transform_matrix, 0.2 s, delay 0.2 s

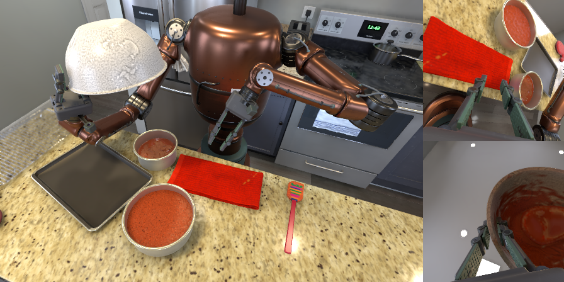R 634 -288 428, 22 46 86, -81 58 -11, 18. L 447 54 136, 44 -36 -83, 2 -91 41, 37. Camera 1029 175 712, -70 -18 -70, -28 96 4
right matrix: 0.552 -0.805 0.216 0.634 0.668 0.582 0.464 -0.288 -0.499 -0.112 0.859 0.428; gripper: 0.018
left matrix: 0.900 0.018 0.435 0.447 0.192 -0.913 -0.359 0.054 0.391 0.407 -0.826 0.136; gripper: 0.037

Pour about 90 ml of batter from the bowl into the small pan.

right matrix: 0.452 -0.857 0.248 0.639 0.700 0.513 0.496 -0.275 -0.552 -0.050 0.832 0.421; gripper: 0.000
left matrix: 0.900 0.018 0.435 0.447 0.192 -0.913 -0.360 0.054 0.391 0.407 -0.825 0.136
